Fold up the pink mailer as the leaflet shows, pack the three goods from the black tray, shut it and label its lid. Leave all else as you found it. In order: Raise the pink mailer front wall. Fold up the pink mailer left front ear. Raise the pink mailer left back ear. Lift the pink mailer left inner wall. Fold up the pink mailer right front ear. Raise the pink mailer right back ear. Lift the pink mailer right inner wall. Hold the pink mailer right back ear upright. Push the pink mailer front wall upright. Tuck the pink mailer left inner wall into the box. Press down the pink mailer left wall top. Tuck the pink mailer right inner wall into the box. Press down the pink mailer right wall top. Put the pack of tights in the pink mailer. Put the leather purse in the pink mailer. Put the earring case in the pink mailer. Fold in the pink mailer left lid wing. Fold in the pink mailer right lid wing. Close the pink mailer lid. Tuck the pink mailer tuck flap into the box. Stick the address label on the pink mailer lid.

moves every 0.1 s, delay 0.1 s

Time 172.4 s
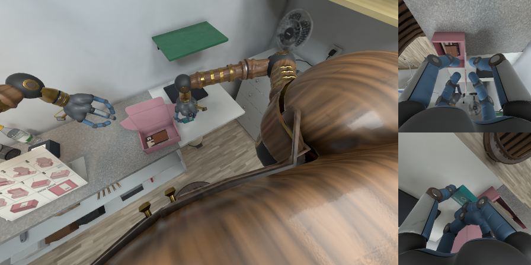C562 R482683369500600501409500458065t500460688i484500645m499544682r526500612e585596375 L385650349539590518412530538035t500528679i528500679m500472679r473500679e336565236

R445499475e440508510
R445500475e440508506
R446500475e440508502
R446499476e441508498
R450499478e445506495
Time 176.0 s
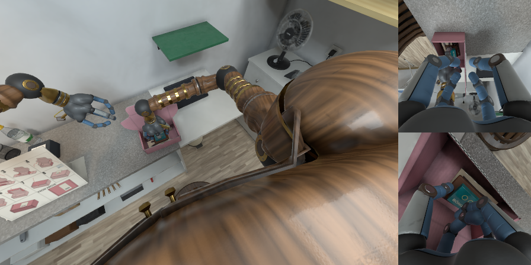C562 R437703349501600500409500458082t500450685i484500645m499551681r526500612e536611375 L385650349539590518412530538035t500528679i528500679m500472679r473500679e336565236

Rt500496498
Rt500501498m500500499
Rt500504498m500500499
Rt500505498m500500499
Rt500505497
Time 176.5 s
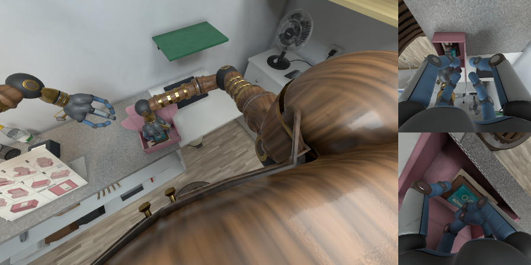C562 R437703349501600500409500458086t500447682i484500645m500552680r526500612e536611375 L385650349539590518412530538035t500528679i528500679m500472679r473500679e336565236

R501497499t500504497
R502483498t500503498
R505467496
R512463492e507482508
R518466488
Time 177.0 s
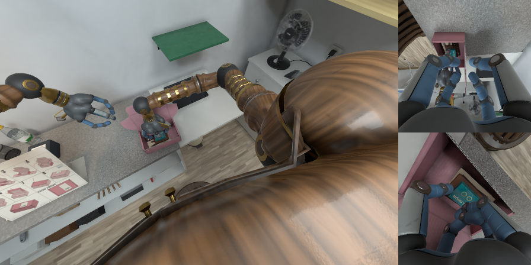C562 R438696349500600500409500459080t500452679i484500645m500552679r526500612e537609376 L385650349539590518412530538035t500528679i528500679m500472679r473500679e336565235

R523469485
R523473485
R515484490
hold
R501500500
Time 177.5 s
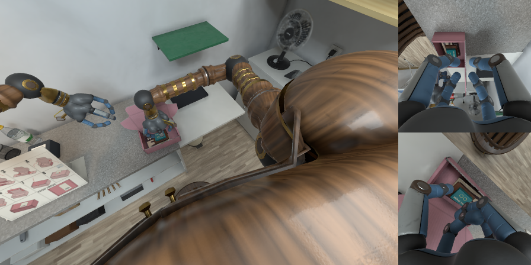C562 R447681342500600500409500458080t500453679i484500645m500552679r526500612e544602380 L385650349539590518412530538035t500528679i528500679m500472679r473500679e336565236

hold
hold
R501499500 L501499500 B499500500
R500499502 L500499502 B497500500
R498499504 L498499504 B494499500
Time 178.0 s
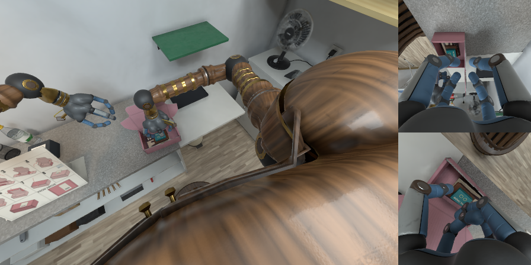C562 R447681342501600500409500458080t500453679i484500645m500552679r526500612e544602379 L385650349539590518412530538035t500528679i528500679m500472679r473500679e336565235

R497499505 L497498505 B492499500
R496499507 L497498507 B490499500
R495499509 L495499509 B488499500
R493500510 L493499510e503504512 B487498500
R492500510 L493499511e503503514 B486498500
